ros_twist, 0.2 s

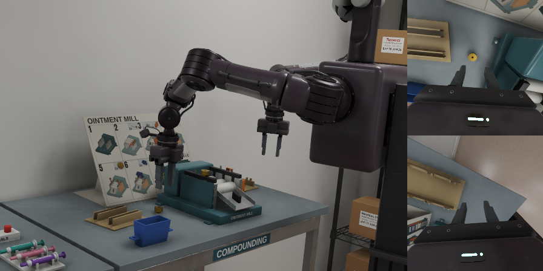R 460 -359 151, 0 0 -100, -95 -32 0, 40. L 578 126 95, 0 0 -100, -4 -100 0, 44. Base. Camera -427 1528 549, 52 -84 -17, -84 -54 8

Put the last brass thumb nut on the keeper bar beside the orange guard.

right_twist: {linear: {x: 0.000, y: 0.000, z: 0.000}, angular: {x: 0.00, y: 0.00, z: 0.00}}
right_gripper: {position: 0.040}
left_twist: {linear: {x: 0.034, y: 0.030, z: -0.098}, angular: {x: -0.01, y: 0.02, z: 1.53}}
left_gripper: {position: 0.044}
cmd_vel: {linear: {x: 0.000, y: 0.000}, angular: {z: 0.00}}
